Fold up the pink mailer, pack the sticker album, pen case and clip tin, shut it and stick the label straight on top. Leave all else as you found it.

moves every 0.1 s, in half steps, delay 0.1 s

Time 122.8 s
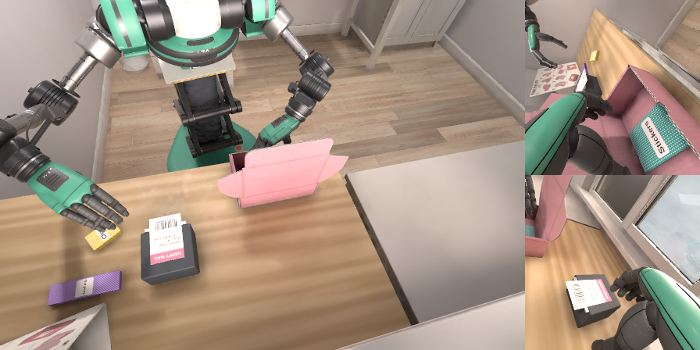C557 R427634310524597495581477446075t515502624i521592626m504591625r487592622l473590609e365632390 L520648358510591459597500525096t515510624i521396624m504395625r488395622l472398603e559640451

R468536448501538508500
R468536448501536508500
R468536448503536508500
R470536447503538508500
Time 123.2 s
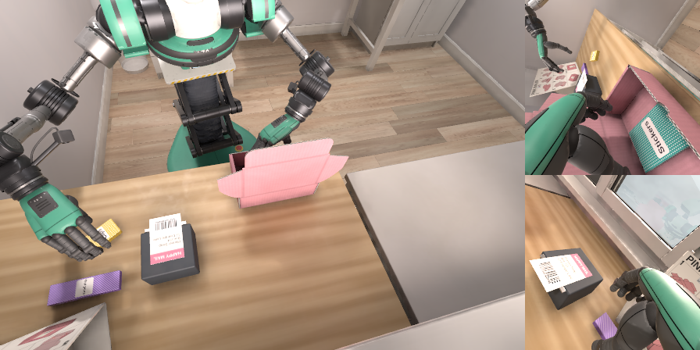C557 R420642298516598492564483425075t515502624i521592626m504591625r487592622l473590609e366632390 L520648358510591459597500525096t515510624i521396624m504395625r488395622l472398604e559640451

R471538449503538508500
R470536447503536508500
R470536447503536508500
R471534449503536508500
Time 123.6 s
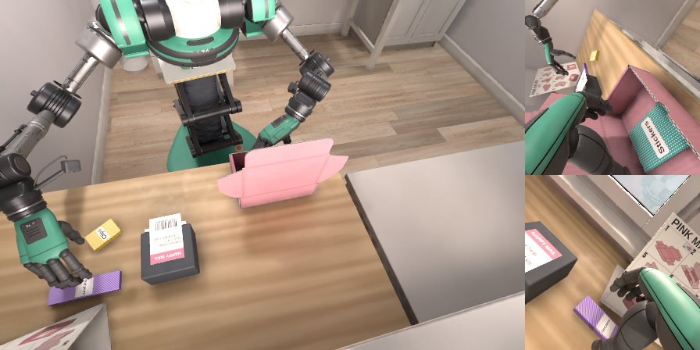C557 R413650287509599491543488410075t515502624i521592626m504591625r487592622l473590609e370632387 L520648358510591459597500525096t515510624i521396624m504395625r488395622l472398604e559640451

R472532453501534508500
R479528459500528506500
R487516477500518504500
hold
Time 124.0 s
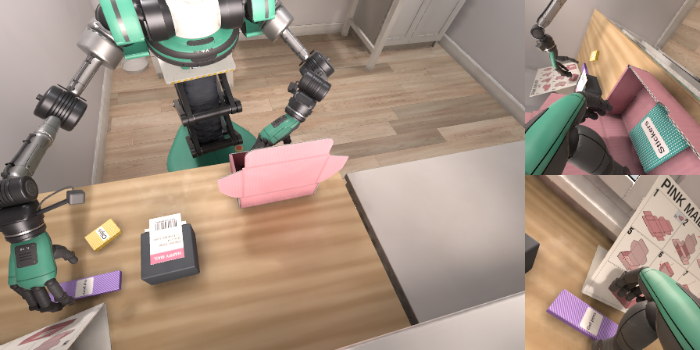C557 R408656279502600491524491403075t515502624i521592626m504591625r487592622l473590609e375631384 L520649358510591459597500525096t515510624i521396624m504395625r488395622l472398604e559640451

R500498500
hold
R503502501t500504500i500499500m500497500r500498500l499498500
R503522503t500506500i500497500m500495500r500496500
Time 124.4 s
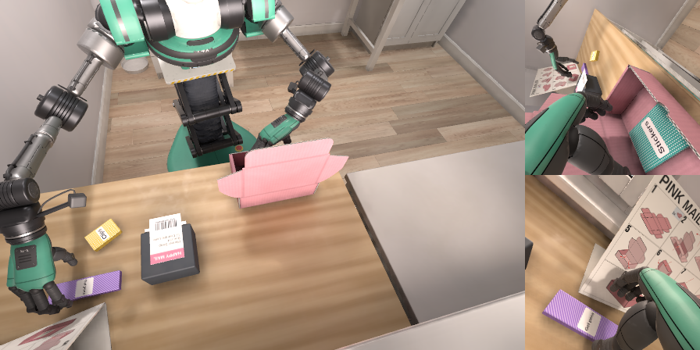C557 R408656279502600491524491403074t515502624i521592626m504591625r487592622l473589609e375631384 L520648358510591459597500525096t515510624i521396624m504395625r488395622l472398604e559640451

R504542505
R502548506i500496500r500496500
R501546504i500497500
R501542502t500505500i500499500m500499500
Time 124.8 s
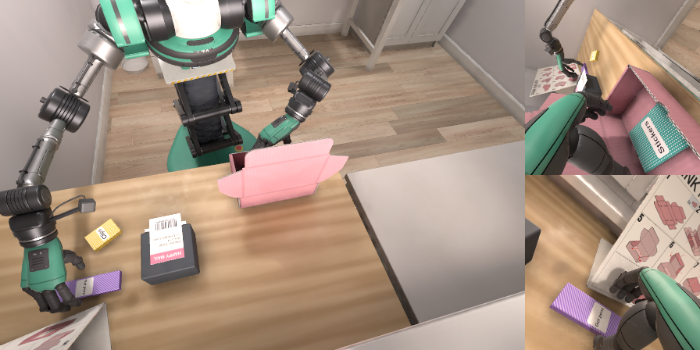C557 R409665280502600491524491403065t515507624i521587626m504587625r487587622l473585610e375635386 L520649358510591459597500525096t515510624i521396624m504395625r488395622l472398604e559640451

R500538500t500501500i500499500l499504499
R500522500i500499500
R501508502t500498500l500501500
Rl500501499
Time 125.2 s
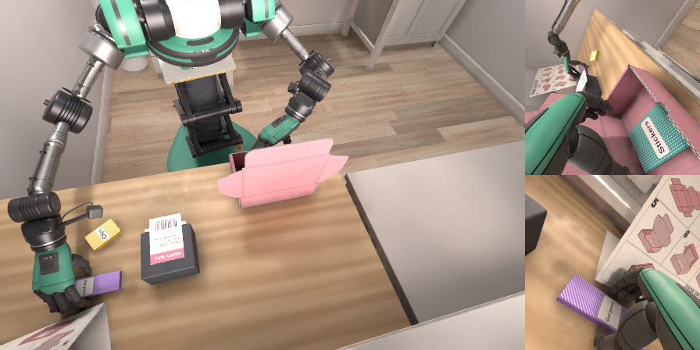C557 R409671280502600491524491403062t515509624i521586626m504586625r487586622l473588610e375637387 L520649358510591459597500525096t515510624i521396624m504395625r488395622l472398604e559640451

hold
Rt500503501i500498500m500497500r500498500
Rt500506500i500496500m500495500r500495500l499496500
Rt500505500m500495500l499495500
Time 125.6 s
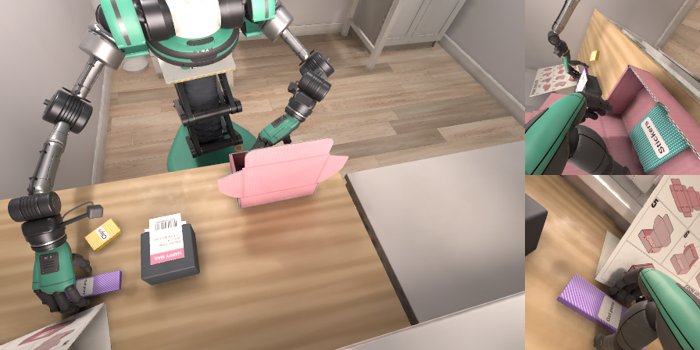C557 R409671280502600491524491403059t515510625i521584626m504584626r487585622l473587609e375637387 L520648358510591459597500525096t515510624i521396624m504395625r488395622l472398604e559640451

Ri500496500m500495500r500495500l500495500
Rt500504500i500496500m500495500r500495500l500496500
Ri500496500m500495500r500495500l500495500
Rt500504500i500495500m500495500r500495500l500495500
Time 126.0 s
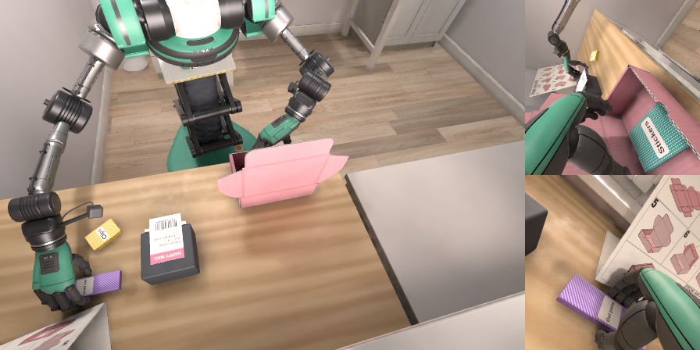C557 R409671280502600491524491403048t515515624i521580626m504578626r487578622l473580609e375637387 L520649358510591459597500525096t515510624i521396624m504395625r488395622l472398604e559640451

Rt500504500i500495500m500494500r500494500l500495500
Rt500504500i500494500m500494500r500494500l500495500
Rt500499500i500494500m500499500r500494500l500495500
Ri500494500r500499499l500495500
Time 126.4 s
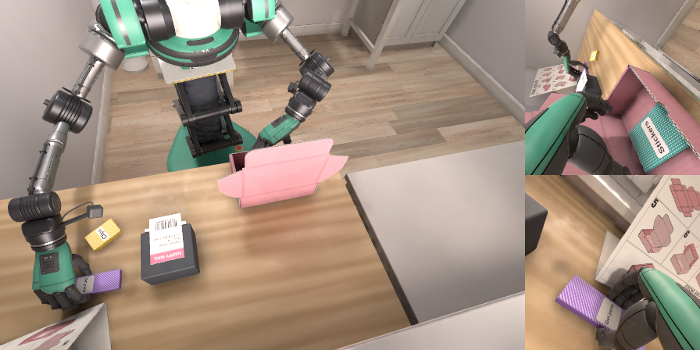C557 R409671280502600491524491403043t515516625i521574626m504573626r487572622l473574609e375637387 L520648358510591459597500525096t515510624i521396624m504395625r488395622l472398604e559640451

Rt500506499i500498499m500498499r500498499l500496500
Rt501514498i500496499m501496499l500497500
Rt501521496i500493498m501494498
R500494500 L502496506
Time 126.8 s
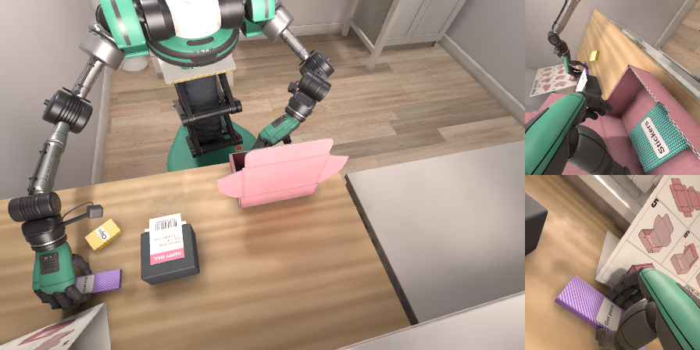C557 R409671280502600491524491403041t515517624i521573625m504573625r487572621l473570609e375637387 L520649358510591459597500525096t515510624i521396624m504395625r488395622l472398604e559640451

R500464500i500491498m500493498r500498500l500499500 L519490529502494506500
R499430503 L540484556502488512500
R501408519e480470497 L554480576502484518500
R501408538r501497499 L559482585504480522500
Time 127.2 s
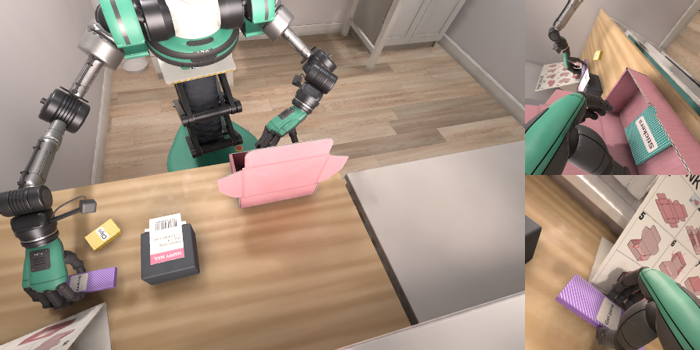C557 R409659281502600491524491403040t516518624i521573625m504573625r487572622l473569609e373633386 L526646368506592461595507532096t515510624i521396624m504395625r488395622l472398604e565642462

R508424561 L560490589507478525500
R521442580502500499500 L556498588508476527500
R537456589 L545508588506476528500
R550462588 L534518586506476528500
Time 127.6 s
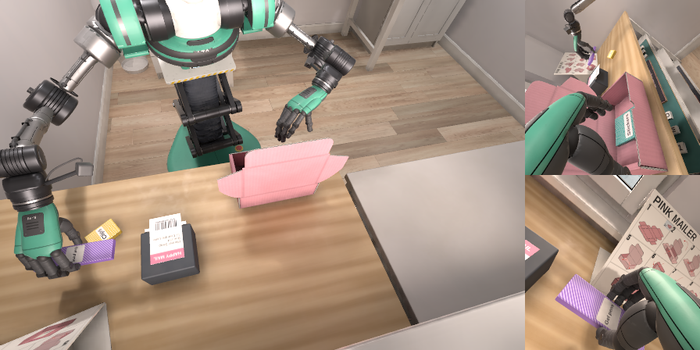C557 R413646296502600491524490403040t516518624i521573625m504572625r488571621l473569609e364631391 L537645386495593464585523548096t515510624i521396624m504395625r488395622l472398604e570642486

R556472584 L520528582507476525500
R560478576 L505536577507476525500e469524607
R566484574 L488546577507476525500e440552597
R574486573 L474554580507478525500
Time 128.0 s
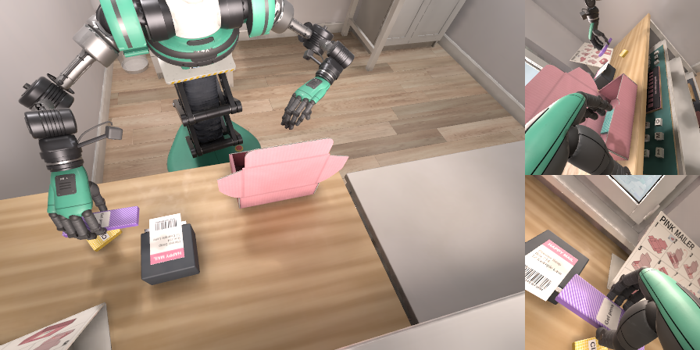C557 R425640313502600491523490403040t516518624i521573625m504572625r488571621l473569609e362632393 L538652403483592466569536563096t515510624i521396624m504395625r488395622l472398604e564647509

R579488571 L466554576506478523500
R582490568 L465550568505480519500
R585494564 L478532544504488511500
R587496562 L492512518502496506500
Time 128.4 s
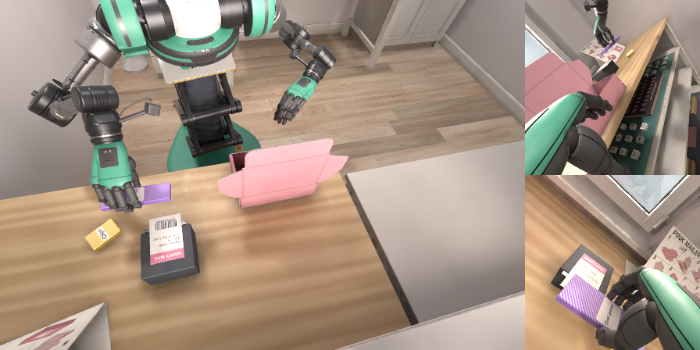C557 R442638327502600491523491403040t516518624i521573625m504572625r488571621l473569609e369635389 L532661417475591466555542572096t515510624i521396624m504395625r488395622l472398604e546655526

R590500559e560510472
R593502555e566508471
R593502551
R594504548
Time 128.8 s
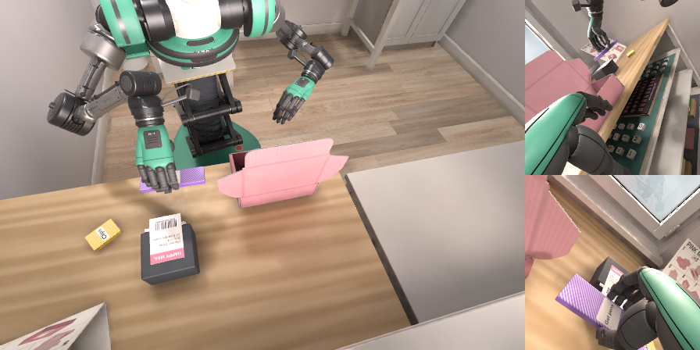C557 R462638339502600491524491403040t516518624i521573625m504572625r488571621l473569609e383637383 L532662417475591466554542572096t515510624i521396624m504395625r488395622l472398604e546655526

R596508546
R596510541
R599510536502500499500
R600512534
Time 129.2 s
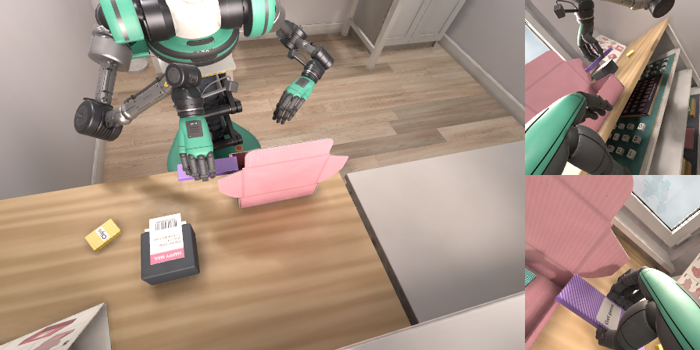C557 R482640348502600492524491403040t516518624i521573625m504572625r488571621l473569609e402639380 L532662417475591466555542572096t515510624i521396624m504395625r488395622l472398604e546655526

R601514531e583492499
R600516529
R601518525e579482505
R602518522e570464500
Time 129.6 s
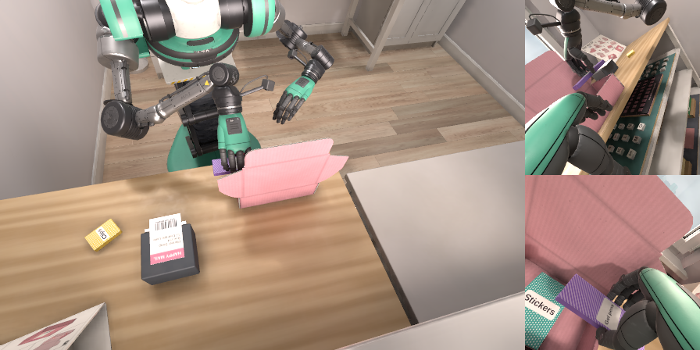C557 R504644354501600492524492403040t516518624i521573625m504572625r488571621l473569609e420636381 L532662417475591466555542572096t515510624i521396624m504395625r488395622l472398604e546655526

R594516519499498498500e561450497
R583514516e553448500
R553508510e534466500
R520502503e513486500
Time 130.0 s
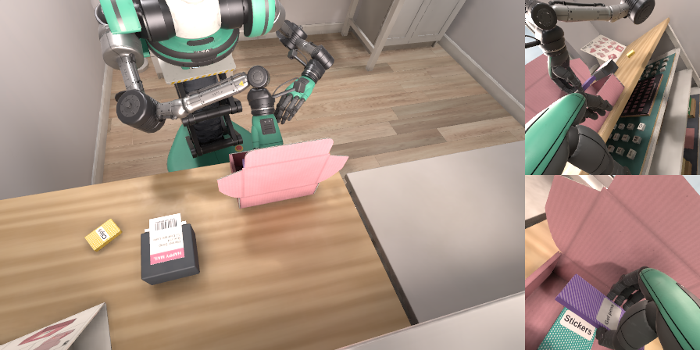C557 R521647358501600491524491403040t516518624i521573625m504572625r488571621l473569609e432627381 L532662417475591466555542572096t515510624i521396624m504395625r488395622l472398604e546655526

hold
hold
hold
Rt499518497
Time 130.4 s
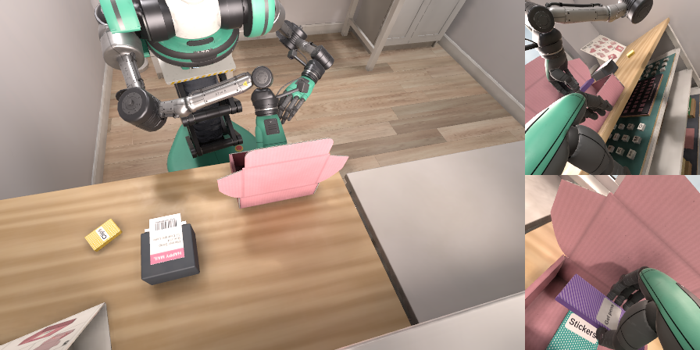C557 R521647358502600491524491403040t516518624i521573625m504572625r488571621l473569609e432626381 L532662417475591466555542572096t515510624i521396624m504395625r488395622l472398604e546655526

R499512503
R497542510500502500500 L500500500
R498568511
R498578507
